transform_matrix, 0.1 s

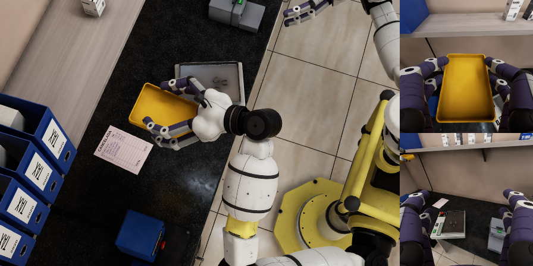R 627 -406 514, 88 42 -22, 42 -91 -3, 202, tips 29 -117 235, 29 116 235, -29 116 235, -29 -116 235. L 817 241 632, 90 4 -44, 3 -100 -2, 98, tips 29 62 234, 29 -62 234, -29 -79 234, -29 78 235. Camera 480 778 2077, 13 -33 -93, -92 -40 1
right matrix: 0.209 0.423 0.882 0.627 0.060 -0.906 0.420 -0.406 0.976 -0.035 -0.215 0.514; gripper: 0.202; thumb: 0.029 -0.117 0.235; index: 0.029 0.116 0.235; middle: -0.029 0.116 0.235; ring: -0.029 -0.116 0.235
left matrix: 0.438 0.030 0.898 0.817 -0.007 -0.999 0.037 0.241 0.899 -0.022 -0.438 0.632; gripper: 0.098; thumb: 0.029 0.062 0.234; index: 0.029 -0.062 0.234; middle: -0.029 -0.079 0.234; ring: -0.029 0.078 0.235

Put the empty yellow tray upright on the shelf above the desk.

right matrix: 0.210 0.423 0.882 0.627 0.060 -0.906 0.420 -0.406 0.976 -0.035 -0.216 0.514
left matrix: 0.428 0.056 0.902 0.818 0.027 -0.998 0.049 0.259 0.904 0.003 -0.428 0.661; thumb: 0.029 0.061 0.234; index: 0.029 -0.061 0.234; middle: -0.029 -0.013 0.222; ring: -0.029 0.013 0.222
